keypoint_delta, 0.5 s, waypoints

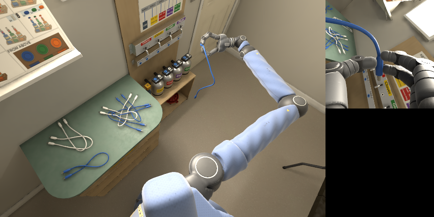R 285 710 862, -99 5 -11, -11 -80 59, 7, tips 0 -17 157, 15 11 160, -15 16 159. Base. Camera 1950, 4 88 48, 100 -5 0

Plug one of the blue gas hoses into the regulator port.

R462564552546608501531624489t500515491i500486492m500486493 B500500500
